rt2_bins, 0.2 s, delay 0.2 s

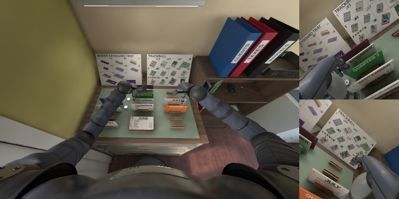R 559 -216 175, 17 0 -98, 98 -1 17, 96, tips 15 -19 119, 21 113 120, 4 114 121, -13 114 118, -27 106 101. L 575 107 138, -1 -4 -100, -100 2 1, 56, tips 15 -6 124, 21 -76 125, 4 -77 125, -13 -76 122, -27 -75 109. Base. Head 0 54. Camera 123 0 716, 58 0 -81, 0 -100 0

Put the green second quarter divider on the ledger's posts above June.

0 128 128 128 128 128 128 0 128 128 128 128 128 128 128 128 128 128 128 128 128 128 128 133 130 106 128 128 128 182 128 123 128 128 128 128 128 129 128 128 128 128 128 131 128 128 128 128 128 128
